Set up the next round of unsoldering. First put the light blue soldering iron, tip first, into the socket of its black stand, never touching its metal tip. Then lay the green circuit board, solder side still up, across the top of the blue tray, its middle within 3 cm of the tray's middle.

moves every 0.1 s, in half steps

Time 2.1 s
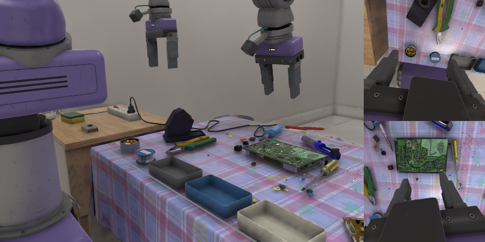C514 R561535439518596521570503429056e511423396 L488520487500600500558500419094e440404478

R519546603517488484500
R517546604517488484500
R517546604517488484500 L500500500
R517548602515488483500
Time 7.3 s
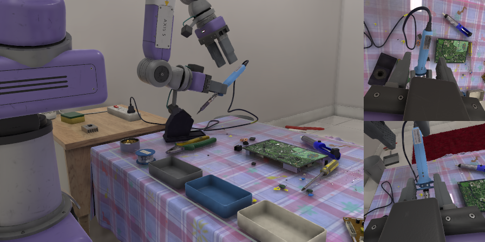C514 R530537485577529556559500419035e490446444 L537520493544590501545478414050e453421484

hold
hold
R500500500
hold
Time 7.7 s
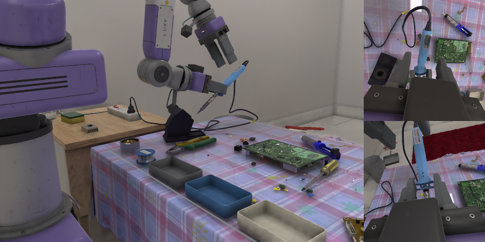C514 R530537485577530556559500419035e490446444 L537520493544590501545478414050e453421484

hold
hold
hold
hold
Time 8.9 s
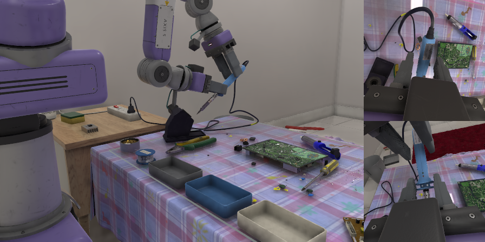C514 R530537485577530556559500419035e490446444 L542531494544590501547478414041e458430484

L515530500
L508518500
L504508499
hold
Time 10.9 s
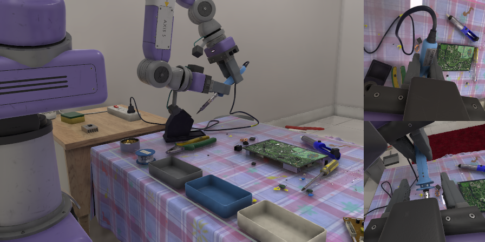C514 R530537485577529556559500419060e490446444 L544534494544590500547478415019e460434484

R467488476
R461486462503502503500 L500498500
R474490451510504507500
R499500446520508512500 L501496502501502498500
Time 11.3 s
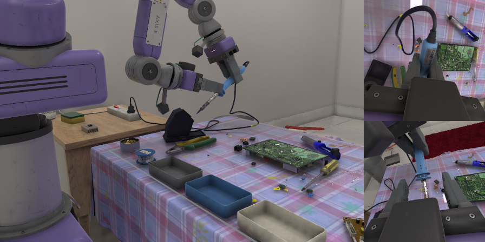C514 R524535478577529556558504418066e491444443 L544534494544590500547478415019e460434484

R522508444525510515500 L504494507503506497500
R536514446528510518500 L505490512504514493500
R538516446530510521500 L508484517505522489500
R538516446530512521500 L508480523506526487500
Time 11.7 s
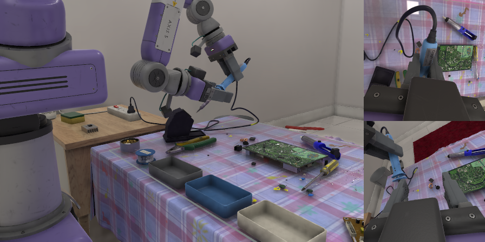C514 R530538466578529556549529418066e501448435 L545532496548588499537478410019e458434488

R538514446528512518500 L508480523504528487500
R538514446528510518500 L508480523504528485500
R538514446528510518500 L506482524506526485500
R538516446530510519500 L501486525506524487500
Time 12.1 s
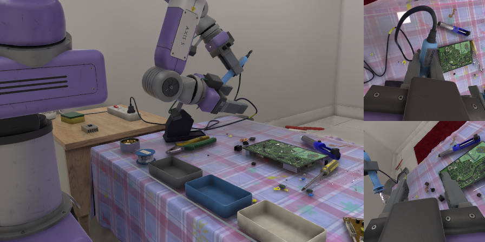C514 R538541454578528555536552423066e510452423 L546528501556582491515479403019e452437500

R538516446530510521500 L492494529503518490500
R538514446528510520500 L483504531502514492500
R535512448526510518500 L477510531502510494500
R529512456523508515500e518510459 L478512527
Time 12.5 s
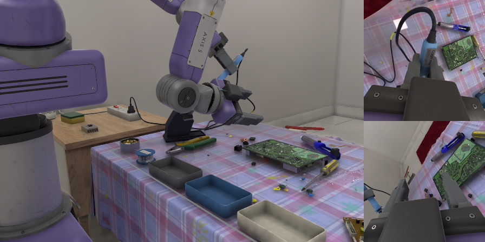C514 R546544442579528555521572434066e517455410 L543528508560579487503481402019e445442509

R521510470516506511500 L483508518500502500500
R511506484509504507500 L491504510
R504502493
hold
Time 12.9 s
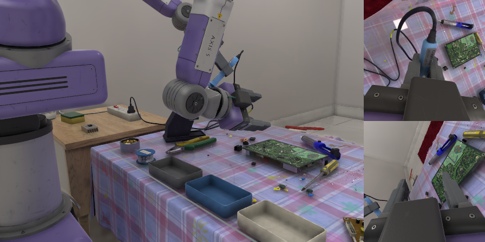C514 R549545438579528555515578440066e519456406 L541530511560579486502481402019e443443511

L498500499
hold
hold
hold
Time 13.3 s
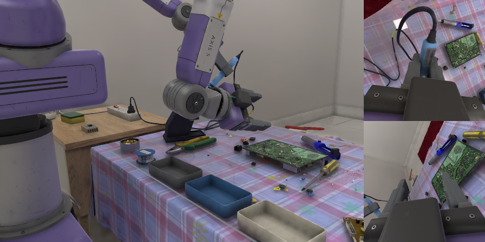C514 R549545438579528555515578439066e519456406 L541530511560579486502481402019e443443511

L498502501
L494506500
L488512499501500498500
L486514498
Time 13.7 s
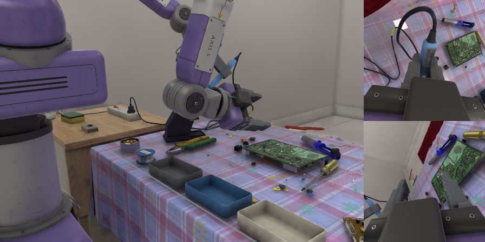C514 R549545438579528555515578439066e519456406 L539532510560578486502481402019e442443512

L484514500
L484514498
L484516498
L486516498
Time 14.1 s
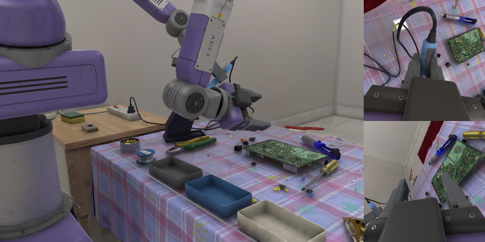C514 R549545438579528555515578439066e519456406 L536535510561578486502482402019e441443513

L485516496
L485514496
L488510497
L492506498
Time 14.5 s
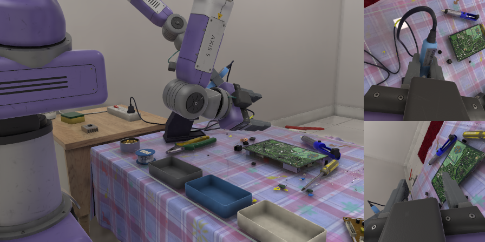C514 R549545438579528555515578439066e519456406 L533538509561578486502482402019e440444514

hold
L500500500
L500500500
hold
hold
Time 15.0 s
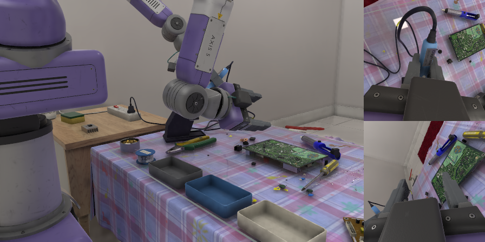C514 R549545438579528555515578439066e519456406 L533538509561578486502482402019e440444514

R502504499503502503500 L494506498
R504510499510504507500 L488512497
R505520497520506512500 L480518497
R508526494524510517500 L474524495
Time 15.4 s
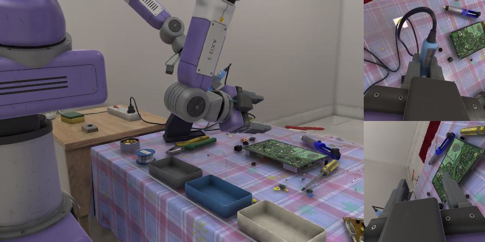C514 R550548438579527555509583445066e520458404 L530540509561578486502481402019e439444515

R510528493526510520500 L474526497
R510530493528510518500 L474526495
R508530494528510518500 L474524495
R508530492528510518500 L478522496
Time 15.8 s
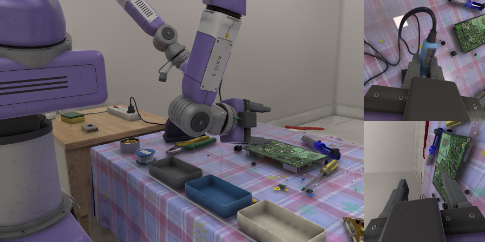C514 R552554436580527554493593464066e522465398 L525546508561578486502482402019e437446517

R508528494528510518500 L485516496
R510526494524510517500 L490510497500502500537
R507520496517508513500
R503512497512504510500 L498502499
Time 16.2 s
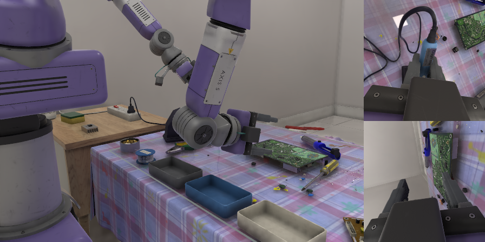C514 R554559435580527553480596481066e522471392 L522549507560578486501482402019e436447518

hold
R500502500502500501500
hold
R500500500 L500500500
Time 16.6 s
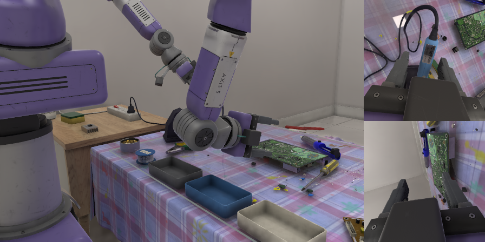C514 R554560435580527554477596485066e522472391 L522549507560578486501482402056e436447518

hold
hold
hold
R503508503 L491488502
R509518507 L480474505
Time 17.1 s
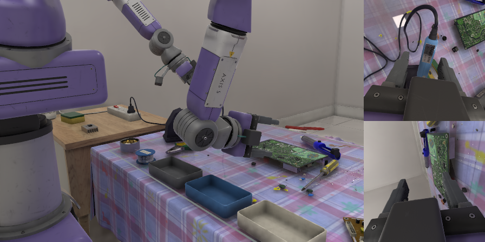C514 R555561435580527554477596485066e522472392 L521548507560578486501482402056e435446518

R514530508 L464454511
R518536511e494528515 L452440516500500500538
R519530514 L446436524
R519522514 L444440530
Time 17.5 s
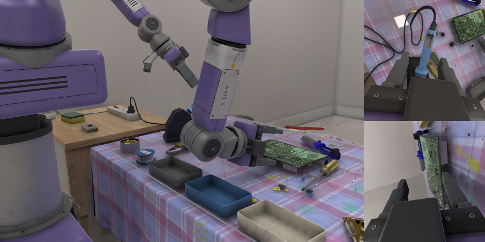C514 R558568437580527554477596485066e521478394 L512536511561578486501482402061e425435520

R518512511 L443444534
R514506508 L447450533
R509502507 L460464524
R505502504 L477476514
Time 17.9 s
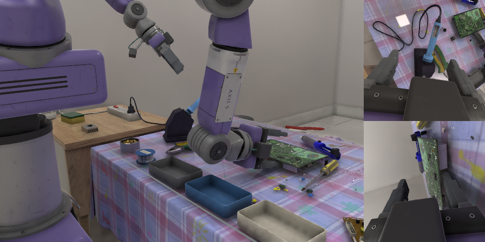C514 R561569439580527554477596485066e521480395 L501525517561578486501482402094e410428522

L490488507
hold
hold
R500500500500500500460
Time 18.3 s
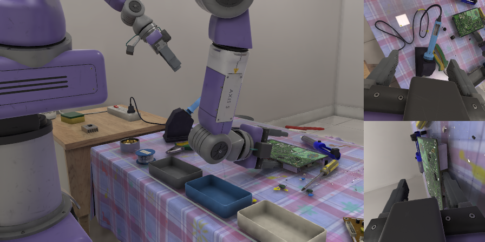C514 R562570440580527554477596485066e521480395 L499524518561578486501482402094e408428522

R500500500500500500460
R500500500500500500460
R500500500500500500460
R500498500500500500460
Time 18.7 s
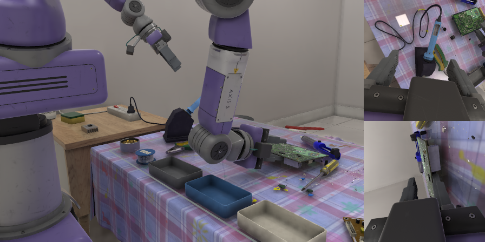C514 R562570440580528554477596485024e521480395 L499524518561578486501482402094e408428522

R500498500500500500468
hold
hold
hold
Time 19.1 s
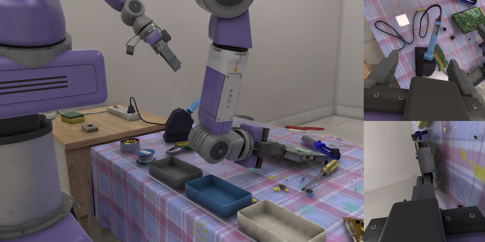C514 R562569440580527554478596485001e521480395 L499524518561578486501482402094e408428522

R500502500
hold
hold
R499488498502498499500
R495472495505496495500
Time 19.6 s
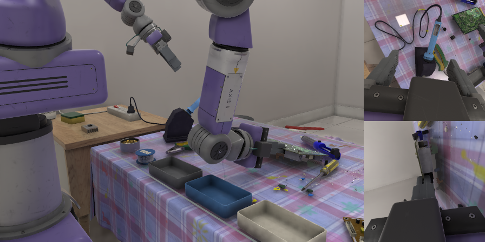C514 R561568439580525555479597486001e521480394 L499524518560578486501482402094e408428522

R489452489510494488500
R479444480511494484500
R466456464510494486500
R452476447509496490500
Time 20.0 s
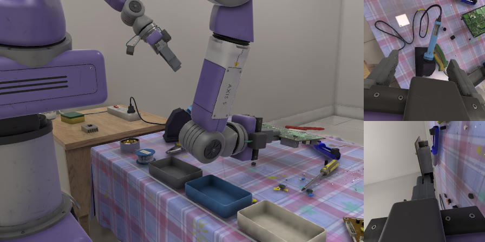C514 R555558433579514560488599492001e522476390 L499524518561578486501482402094e408428522

R443490434506498493500e500516471
R438498431504498495500
R437500428504498495500e495530451
R435502426504498495500e491534419
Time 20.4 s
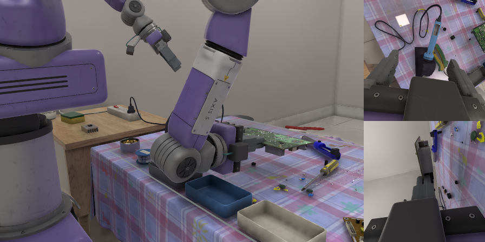C514 R542557417578510561492599494001e522480382 L499524518561578486501482402094e408428522

R435502428504498495500e485532398
R437502428e475532389
R437502428503498497500e465528387
R437502428505498495500e454528388
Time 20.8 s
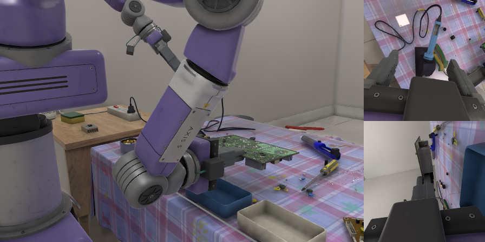C514 R528558401578507562494600496001e517487358 L499524518561578486501482402094e408428523

R435500428505498495500e446524389
R437502428504498495500e436520393
R444510439504498495500e434522409
R456518450504498495500e436524430
